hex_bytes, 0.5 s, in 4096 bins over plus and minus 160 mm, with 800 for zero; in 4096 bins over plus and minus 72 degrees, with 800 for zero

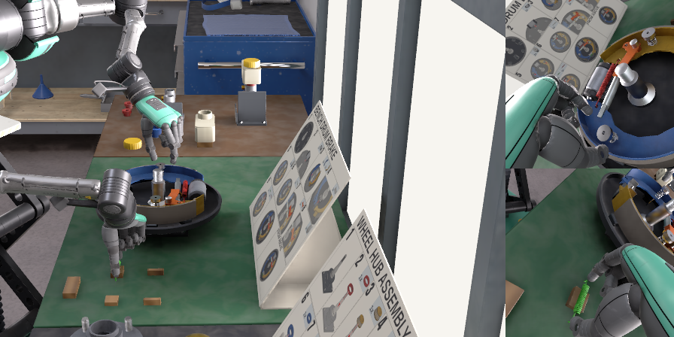R -250 770 1340, 0 100 -2, -5 2 100, 34, tips 15 13 124, 15 80 125, 6 44 74, -10 40 66, -21 39 60. L -192 676 1653, 10 99 -7, -79 12 60, 28, tips 15 -17 125, 15 -77 125, 6 -44 74, -10 -40 66, -21 -39 60. Base. Camera 800, 1 39 92, 100 -2 0

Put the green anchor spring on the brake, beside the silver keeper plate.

7FB808806800800800B7B7FE8428007FF7BF800800800800800800800800800800800800800800800800B5B800800800800800800800800800800800800800800800800800800
